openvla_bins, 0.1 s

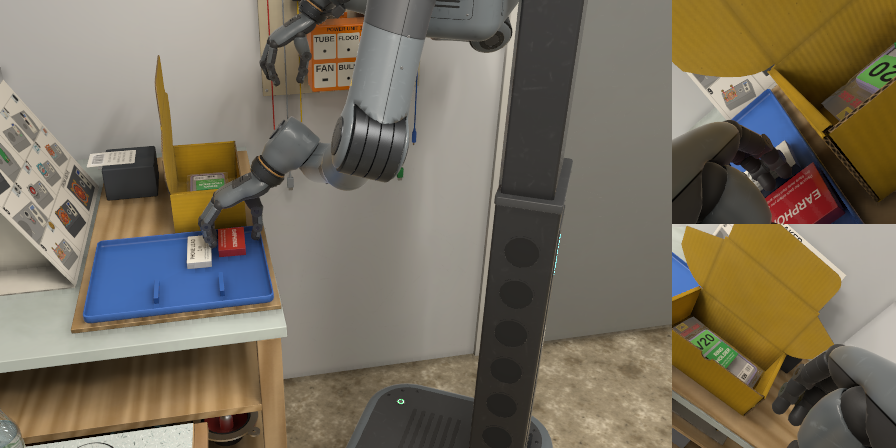R -105 -321 1554, 1 88 47, -98 9 -16, 36, tips 16 21 124, 26 73 125, 6 73 124, -15 73 121. L -195 18 1356, -6 89 46, 99 -2 17, 63, tips 17 -6 124, 27 -86 125, 6 -86 125, -16 -87 121. Base. Camera 1490, -1 -88 -47

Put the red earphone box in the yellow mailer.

128 128 128 128 128 128 95 128 128 128 128 128 128 128 128 128 128 128 128 128 129 128 128 128 128 169 128 128 128 128 128 128 128 128 128 128 128 128 128 128 128
